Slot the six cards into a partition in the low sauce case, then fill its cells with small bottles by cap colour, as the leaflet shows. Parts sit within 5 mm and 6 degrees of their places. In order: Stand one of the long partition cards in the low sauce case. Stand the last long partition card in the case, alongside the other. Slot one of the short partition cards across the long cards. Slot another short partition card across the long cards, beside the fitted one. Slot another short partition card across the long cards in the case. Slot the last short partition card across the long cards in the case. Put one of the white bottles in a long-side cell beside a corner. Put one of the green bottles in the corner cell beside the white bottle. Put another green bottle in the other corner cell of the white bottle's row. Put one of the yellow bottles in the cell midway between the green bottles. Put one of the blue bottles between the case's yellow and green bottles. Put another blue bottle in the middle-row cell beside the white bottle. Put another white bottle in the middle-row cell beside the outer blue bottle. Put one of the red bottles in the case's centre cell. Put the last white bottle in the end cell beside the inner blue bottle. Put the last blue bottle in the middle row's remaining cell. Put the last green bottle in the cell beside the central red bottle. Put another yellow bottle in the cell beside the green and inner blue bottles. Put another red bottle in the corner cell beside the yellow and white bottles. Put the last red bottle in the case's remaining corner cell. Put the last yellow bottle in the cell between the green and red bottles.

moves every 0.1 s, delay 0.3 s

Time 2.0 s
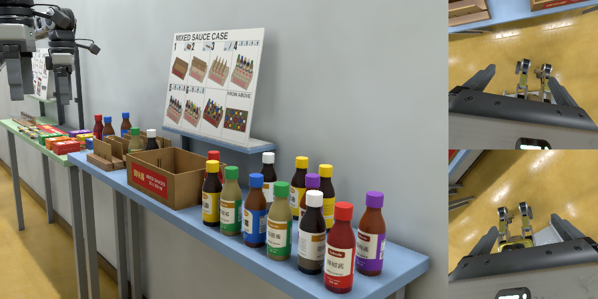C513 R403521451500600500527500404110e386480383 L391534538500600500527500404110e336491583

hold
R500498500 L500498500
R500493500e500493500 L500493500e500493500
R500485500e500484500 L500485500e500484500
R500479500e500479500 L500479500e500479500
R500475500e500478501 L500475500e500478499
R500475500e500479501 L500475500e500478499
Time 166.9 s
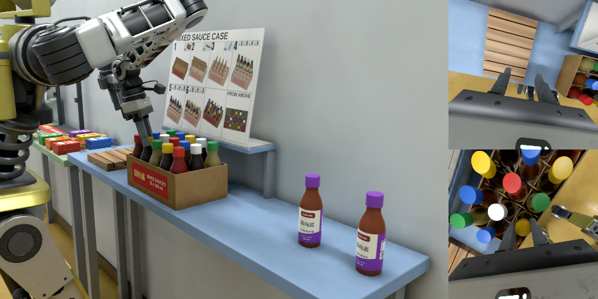C513 R447564538526597497487500401030e478475495 L415548600520597516562500421050e333488607

R500484500
R504477497e501484488
R510477490
R518479482500500500513
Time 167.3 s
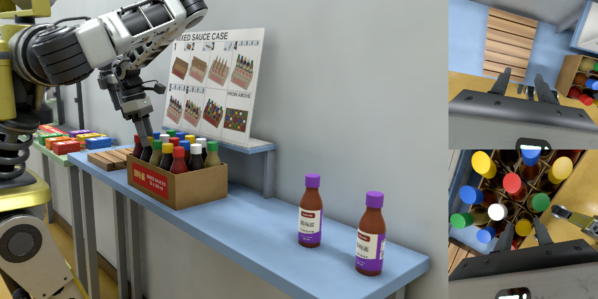C513 R447563538526597497487500401042e478474495 L415548600520597516562500421050e333488607

R528481473
R535484468
R537488465
R537490465e516496448
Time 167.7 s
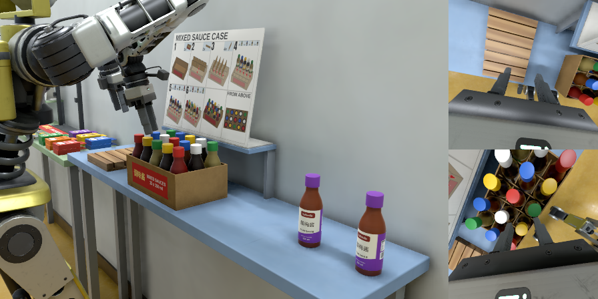C513 R452553534526597497487500401055e480468487 L414548600520597516561500421050e333488607

R537491465e512498446
R537492465
R538492465
R538492465
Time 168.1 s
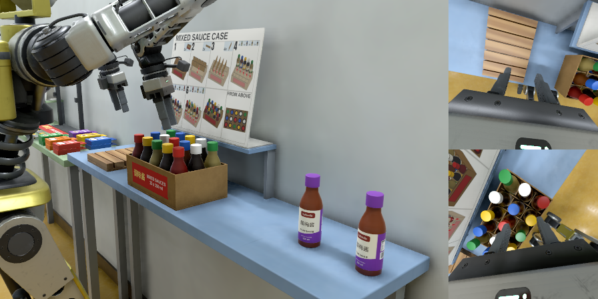C513 R467547519525597497487501401055e489465464 L415548600520597516561500421050e333488607

R537493465
R531494470e495511457
R523496479e496510470
R514497488e499510483
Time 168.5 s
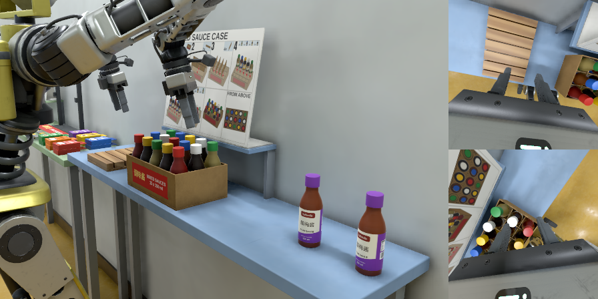C513 R483544503525597497487501401055e491469439 L415548600520597516561500421050e333488607

R506499495
hold
hold
hold
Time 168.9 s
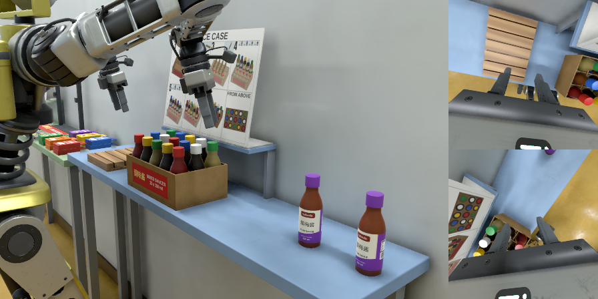C513 R494542493525597497487501401055e490475425 L415548600520597516562500421050e333488607

hold
hold
hold
hold
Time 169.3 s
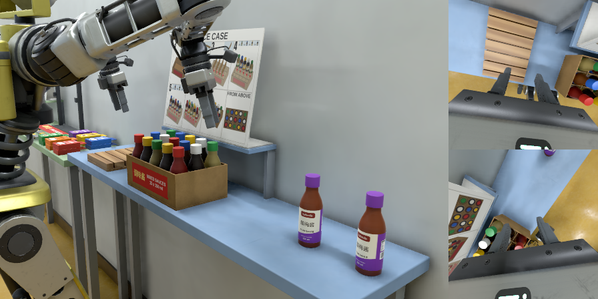C513 R494542493526597497487500401055e490475425 L415548600520597516562500421050e333488607

hold
hold
hold
hold
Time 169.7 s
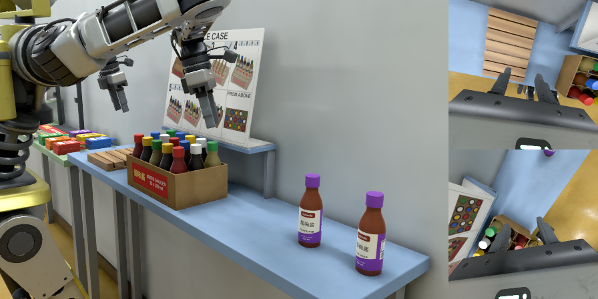C513 R494542493526597497487500401055e490475425 L415548600520597516562500421050e333488607

hold
hold
hold
hold
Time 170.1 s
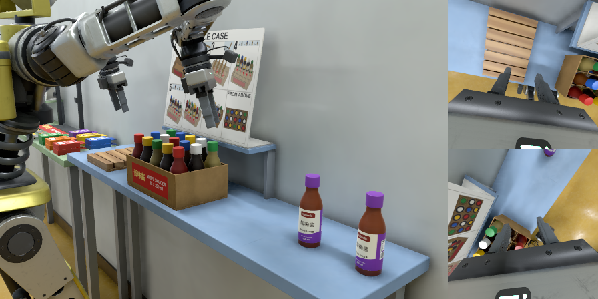C513 R494542493526597497487500401055e490475425 L415548600520597516562500421050e333488607

done
